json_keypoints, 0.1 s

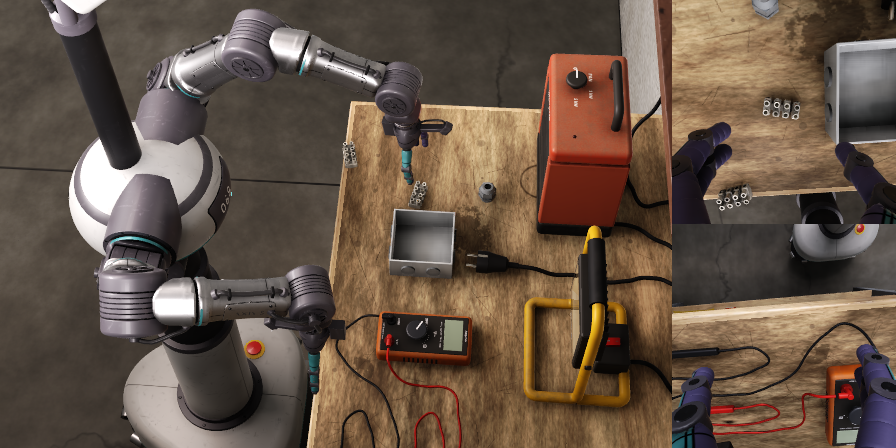R 305 -274 122, 0 0 -100, 0 100 0, 83, tips 0 -50 96, 8 49 97, -8 49 97. L 418 90 110, 14 0 -99, -16 -99 -2, 64, tips 0 38 96, 8 -37 96, -8 -37 96. Camera 483 -949 1492, -11 55 -83, 99 11 -6
{"right": {"points": [305.1, -274.5, 241.7, 305.0, -326.1, 121.7, 305.0, -222.9, 121.7], "thumb": [0.0, -49.9, 96.1], "index": [7.6, 49.0, 96.9], "middle": [-7.6, 49.0, 96.9]}, "left": {"points": [401.0, 90.2, 228.5, 411.4, 48.4, 109.0, 424.8, 130.9, 110.5], "thumb": [0.0, 37.7, 95.7], "index": [7.6, -37.2, 96.5], "middle": [-7.6, -37.2, 96.5]}}

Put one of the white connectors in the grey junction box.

{"right": {"points": [305.1, -274.3, 241.6, 305.1, -325.9, 121.6, 305.0, -222.7, 121.6]}, "left": {"points": [401.2, 92.6, 225.2, 410.2, 55.9, 105.8, 426.1, 126.1, 107.1], "thumb": [0.0, 32.2, 95.7], "index": [7.6, -32.1, 96.4], "middle": [-7.6, -32.1, 96.4]}}
